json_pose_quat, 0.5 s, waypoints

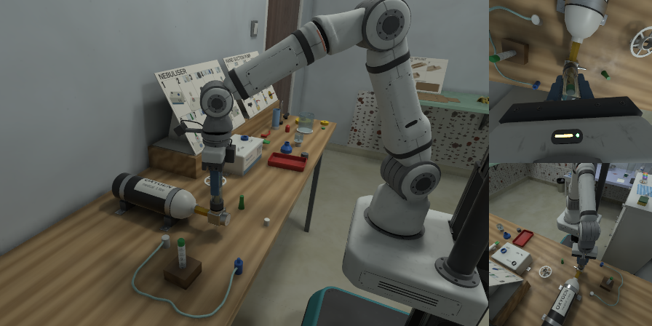R 505 267 142, 0 0 -100, 32 -95 0, 29. Camera 192 828 532, 35 -82 -45, -91 -41 4
{"arm": {"position": [0.505, 0.267, 0.142], "rotation": [0.000, -0.987, -0.163, 0.000], "gripper": 0.029}}

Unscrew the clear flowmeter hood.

{"arm": {"position": [0.503, 0.268, 0.141], "rotation": [-0.003, -0.987, -0.162, -0.003], "gripper": 0.040}}
